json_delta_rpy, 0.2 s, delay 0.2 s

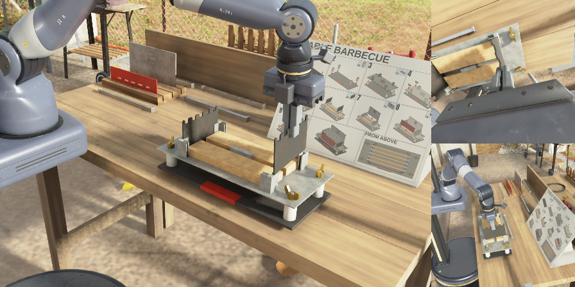R 323 -568 187, 9 0 -100, 0 -100 0, 3. Base. Camera -437 -985 582, 69 56 -45, 64 -77 2

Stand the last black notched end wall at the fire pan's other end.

{"arm": {"position": {"x": -0.4, "y": 0.8, "z": -3.0}, "rotation": {"roll": 0.0, "pitch": 1.5, "yaw": 0.5}, "grip": 0.00}}
